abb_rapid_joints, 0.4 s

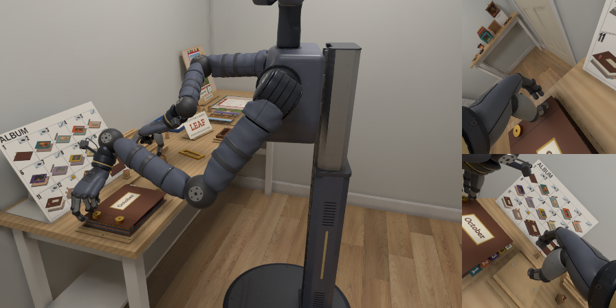R joints 87 16 -106 110 28 -79 100, 523 42 928, 24 4 -97, 96 15 24, 57, tips 15 11 124, 23 82 125, 6 83 125, -10 40 66, -21 39 60. L joints 34 15 -17 85 -15 -106 72, 599 322 857, 1 0 -100, -35 -93 0, 18, tips 22 -34 123, 23 -67 125, 6 -68 125, -10 -42 59, -22 -41 53. Torso joints 701. Base. Camera 48 1151 1436, 14 -91 -40, -99 -15 -1
T_ROB_R: MoveAbsJ [86.5,15.5,-106.3,110.2,28.5,-78.8,100.1], vmax, fine, tool0;
T_ROB_R: g_MoveTo 56.6;
T_ROB_R: Set_thumb [14.8,10.8,124.4];
T_ROB_R: Set_index [23.3,82.4,125.0];
T_ROB_R: Set_middle [6.1,82.6,125.2];
T_ROB_R: Set_ring [-9.7,40.1,66.0];
T_ROB_R: Set_little [-21.2,38.8,59.5];
T_ROB_L: MoveAbsJ [33.7,15.0,-17.1,85.2,-15.1,-105.6,72.5], vmax, fine, tool0;
T_ROB_L: g_MoveTo 18.4;
T_ROB_L: Set_thumb [21.6,-33.9,122.7];
T_ROB_L: Set_index [23.4,-67.2,124.6];
T_ROB_L: Set_middle [5.6,-67.5,124.5];
T_ROB_L: Set_ring [-9.8,-41.5,59.1];
T_ROB_L: Set_little [-22.0,-41.1,53.2];
Set_torso [701.2];
Set_base [0.0,0.0,0.0];

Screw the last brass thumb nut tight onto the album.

T_ROB_R: g_MoveTo 56.4;
T_ROB_R: Set_thumb [15.0,11.7,123.8];
T_ROB_R: Set_index [23.3,82.6,125.0];
T_ROB_R: Set_ring [-9.7,40.1,66.1];
T_ROB_R: Set_little [-20.9,39.0,58.7];
T_ROB_L: MoveAbsJ [31.7,14.7,-17.4,88.7,-15.7,-107.8,72.7], vmax, fine, tool0;
T_ROB_L: g_MoveTo 30.6;
T_ROB_L: Set_thumb [13.4,-21.5,124.4];
T_ROB_L: Set_index [23.5,-66.4,125.0];
T_ROB_L: Set_middle [5.6,-66.9,124.5];
T_ROB_L: Set_ring [-9.9,-41.5,59.1];
T_ROB_L: Set_little [-21.9,-41.1,53.1];
